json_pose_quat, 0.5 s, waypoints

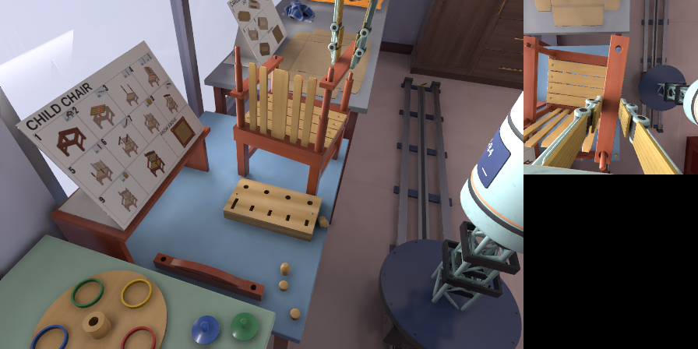R 546 -87 446, 0 0 -100, -99 15 0, 37. Base. Camera 479 778 819, 24 -68 -70, -94 -33 0
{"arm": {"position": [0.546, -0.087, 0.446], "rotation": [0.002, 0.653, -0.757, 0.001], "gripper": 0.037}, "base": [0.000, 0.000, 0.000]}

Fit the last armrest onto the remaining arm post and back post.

{"arm": {"position": [0.545, -0.086, 0.402], "rotation": [0.000, 0.651, -0.759, -0.001], "gripper": 0.026}}
